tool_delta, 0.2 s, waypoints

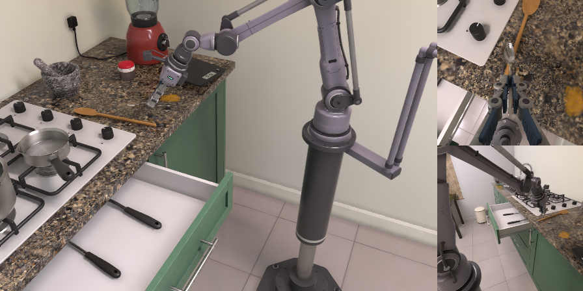R -208 699 1175, -55 84 1, 1 0 100, 5. Camera 929, 0 60 80, 100 0 0

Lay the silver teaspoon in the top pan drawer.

R495449498502500499495
